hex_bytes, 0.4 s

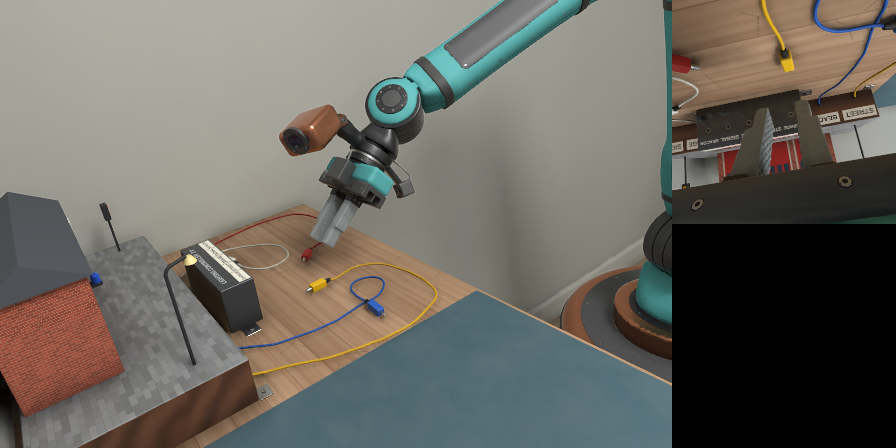R -64 327 683, -59 67 -44, 59 0 -81, 22. Base. Camera 403, -6 41 91, 99 14 0

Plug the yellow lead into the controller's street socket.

82D8368547F97F97F7CD7800800800
